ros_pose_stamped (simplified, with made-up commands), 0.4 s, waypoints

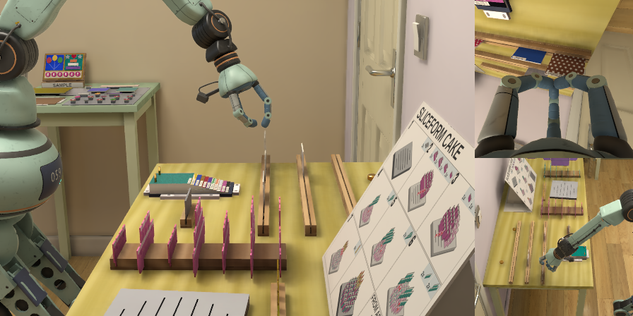R 566 -50 111, 42 -26 -87, 47 88 -4, 8, tips 0 -9 133, 8 4 133, -15 9 146. Base. Camera 602 -1570 463, -5 96 -27, 100 5 -2
pose: {position: {x: 0.5665, y: -0.0495, z: 0.1106}, orientation: {x: 0.232, y: 0.939, z: -0.079, w: 0.243}}
gripper: {position: 0.0078}
thumb: {thumb_x: 0.0000, thumb_y: -0.0092, thumb_z: 0.1329}
index: {index_x: 0.0083, index_y: 0.0043, index_z: 0.1325}
middle: {middle_x: -0.0148, middle_y: 0.0087, middle_z: 0.1463}
base: {forward: 0.0000, left: 0.0000, turn_left: 0.000}

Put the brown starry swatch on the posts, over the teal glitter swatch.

pose: {position: {x: 0.5800, y: -0.0409, z: 0.1008}, orientation: {x: 0.224, y: 0.934, z: -0.060, w: 0.270}}
gripper: {position: 0.0077}
index: {index_x: 0.0081, index_y: 0.0043, index_z: 0.1325}
middle: {middle_x: -0.0152, middle_y: 0.0087, middle_z: 0.1460}
base: {forward: 0.0001, left: -0.0001, turn_left: 0.000}
